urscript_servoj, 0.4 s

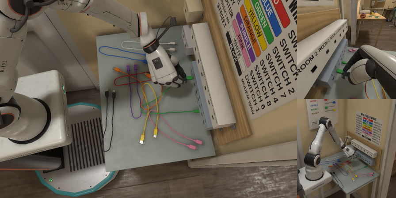R joints -24 38 108 128 -63 26, 676 56 122, 60 -7 -80, -15 -99 -2, 0, tips 20 57 176, 23 79 179, 9 62 98, -14 58 88, -30 56 79. Torso joints 556. Camera 451 -270 920, 7 32 -95, 97 -24 -1
servoj([-0.4208, 0.6651, 1.8856, 2.2350, -1.1039, 0.4606])
rq_move(255)
set_thumb([0.020, 0.057, 0.176])
set_index([0.023, 0.079, 0.179])
set_middle([0.009, 0.062, 0.098])
set_ring([-0.014, 0.058, 0.088])
set_little([-0.030, 0.056, 0.079])
set_torso([0.556])

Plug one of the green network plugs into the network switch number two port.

servoj([-0.4106, 0.6850, 1.8483, 2.2303, -1.1005, 0.4443])
set_thumb([0.022, 0.061, 0.174])
set_index([0.024, 0.071, 0.176])
set_middle([0.009, 0.062, 0.099])
set_ring([-0.014, 0.058, 0.087])
set_little([-0.029, 0.056, 0.079])
